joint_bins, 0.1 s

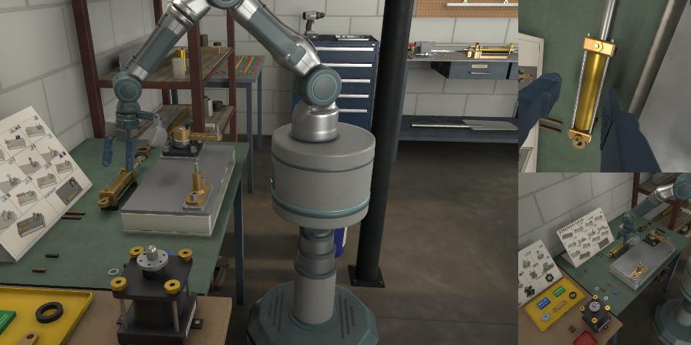R joints -23 41 97 -6 36 -61, 594 226 915, 13 -1 -99, -99 2 -13, 55. Torso joints 207. Base. Camera 56 1380 1441, 11 -91 -41, -99 -12 0

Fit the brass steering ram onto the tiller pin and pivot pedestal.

128 129 127 129 128 126 157 128 128 128 128
